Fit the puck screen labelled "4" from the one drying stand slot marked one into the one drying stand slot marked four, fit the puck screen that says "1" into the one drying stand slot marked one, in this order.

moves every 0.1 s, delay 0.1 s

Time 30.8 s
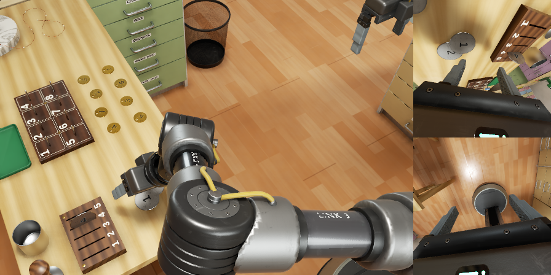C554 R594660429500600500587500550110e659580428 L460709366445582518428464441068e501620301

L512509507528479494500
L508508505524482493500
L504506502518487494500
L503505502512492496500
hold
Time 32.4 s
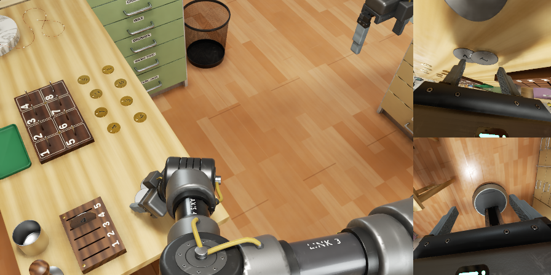C554 R594660429500600500587500550110e659580428 L464721369445577534450502413068e500635291

L500507500
hold
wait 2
L500502500500500499460
L500502500500500499460
L500502500500500500460
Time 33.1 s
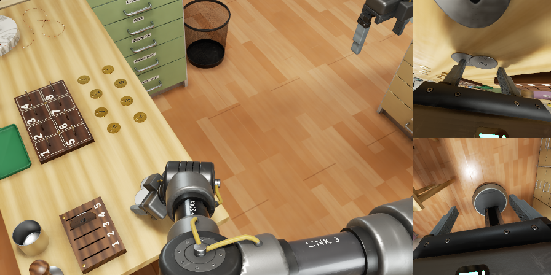C554 R594660429500600500587500550110e659580428 L464723369445576534450502413068e499636291

L500502500500500500460
L500502499500500500490
L500502499500500499490
L500502499500500499490
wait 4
L500496499499501500500
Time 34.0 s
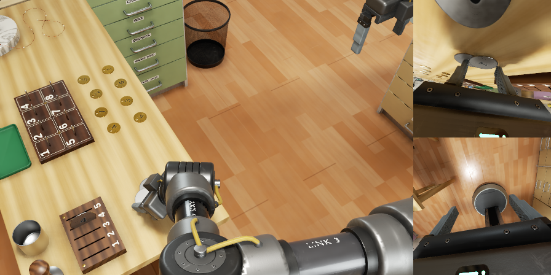C554 R594660429500600500587500550110e659580428 L464723369445576534450503413057e499636291

L500491499499502501500
L499488499495508504500
L499491498491515507500
L498493495486524510500
L496493493483530513500
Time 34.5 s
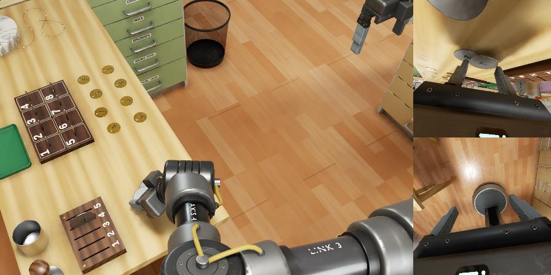C554 R594660429500600500587500550110e659580428 L464720368445576535439493421057e500636289

L494492490482533515500
L493492487481534517500
L493493485481535518500e518568464
L492493484480536519500e520567472
L490493481480535519500
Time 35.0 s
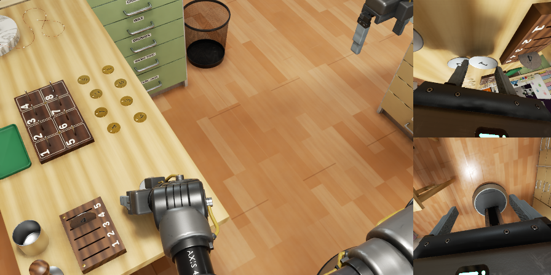C554 R594660429500600500587500550110e659580428 L461716363447574543415457470057e505655273

L489492481481534519500
L489493480481534520500
L488493479481534521500
L488494478481534521500
L488494478482534521500
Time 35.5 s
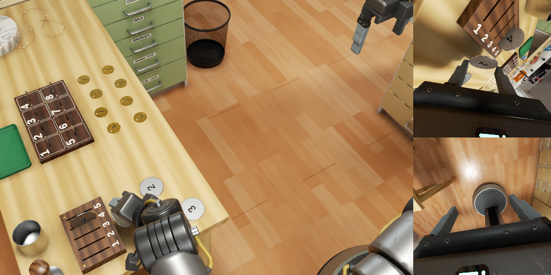C554 R594660429500600500587500550110e659580428 L456713354450571549434432532057e514673265

L488495478482534522500
L488496478482534523500
L489496478483533523500
L489496479483533523500
L489497480484532524500
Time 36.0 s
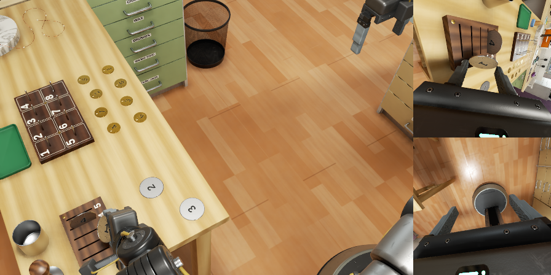C554 R594660429500600500587500550110e659580428 L450711343454569556490433574057e519677259

L489499481484533524500
L491500483484533525500
L492500485484532525500
L493501487485532526500
L494502489486531525500
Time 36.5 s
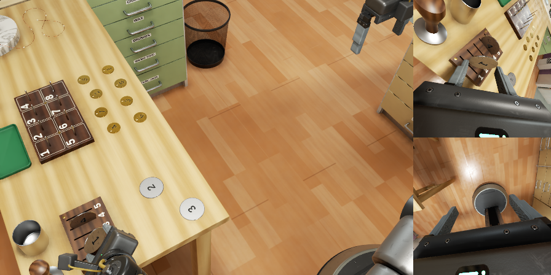C554 R594660429500600500587500550110e659580428 L446711335458566562553462576057e522676255

L495502492487528523500
L497503494489524520500
L498503496492518515500
L500504498495511510500
L500502499498506505500
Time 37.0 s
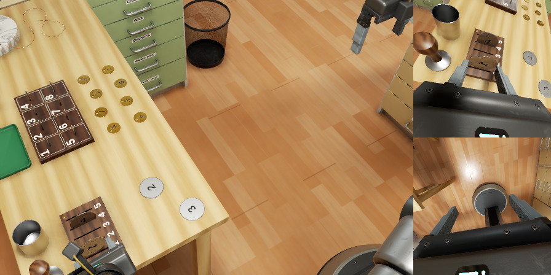C554 R594660429500600500587500550110e659580428 L444712332462565566586498551057e522673254

hold
hold
hold
L500501501
L500503501
L500504501
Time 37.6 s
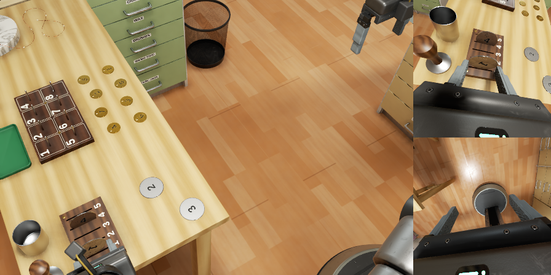C554 R594660429500600500587500550110e659580428 L444713332463564567587500549057e522673253

L500504500
L500505500
L500505500
L500504500
hold
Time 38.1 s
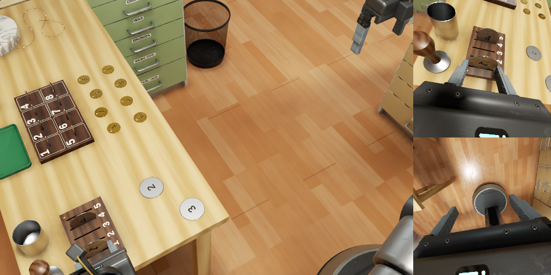C554 R594660429500600500587500550110e659580428 L444715332463564567587500549057e522673254

hold
hold
L500502500
L500504500
L500505500
L501504500500500500514
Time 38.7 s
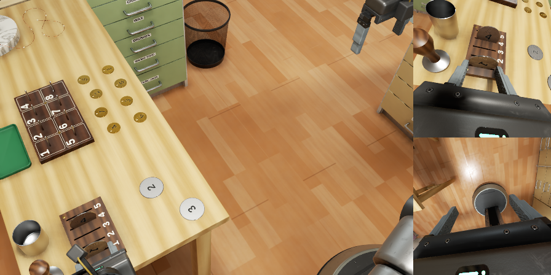C554 R594660429500600500587500550110e659580428 L443716332463564567587500549057e522674254

L501503500500500500513
hold
hold
hold
hold
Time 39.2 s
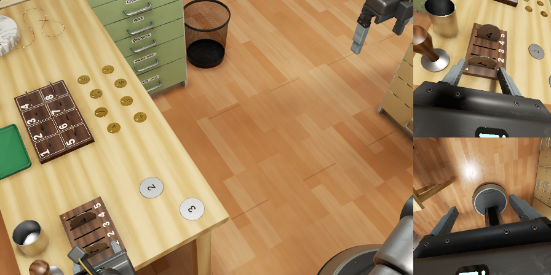C554 R594660429500600500587500550110e659580428 L444717332463564567587500549070e523674254

hold
L500500500500500500500
L500500499
L502495496
L505489491
L508480487e508505493
L511473483e509504492
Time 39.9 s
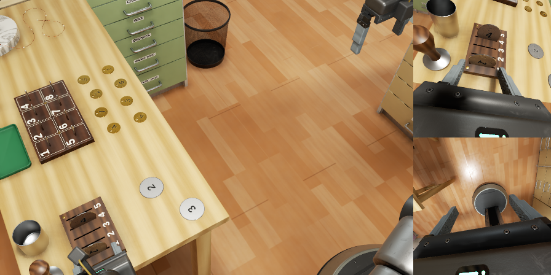C554 R594660429500600500587500550110e659580428 L444716331463564567587500549070e524674253

L512465480
L512459478
L512458480
L511461482
L509468486
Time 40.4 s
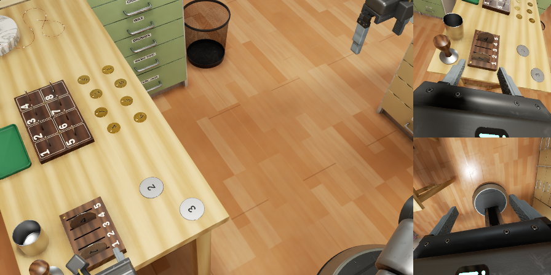C554 R594660429500600500587500550110e659580428 L449700321462564567587500549070e527674249

L507475489e502489495
L504485494
hold
hold
hold
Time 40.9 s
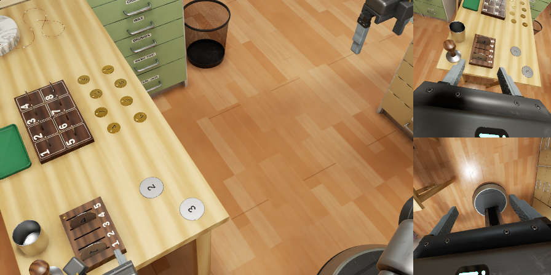C554 R594660429500600500587500550110e659580428 L452690317463564567587500549070e528670247

L500500500
hold
hold
hold
hold
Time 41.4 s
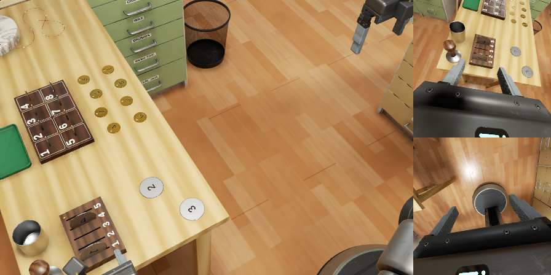C554 R594660429500600500587500550110e659580428 L452690317463564567587500549070e528670247

hold
hold
hold
hold
hold
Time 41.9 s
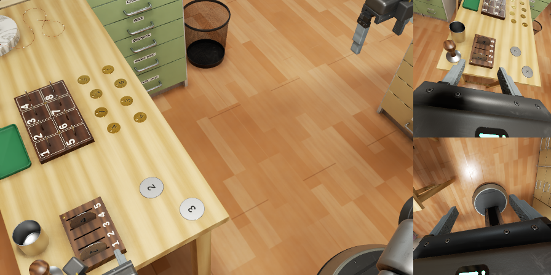C554 R594660429500600500587500550110e659580428 L452690317463564567587500549070e528670247

done
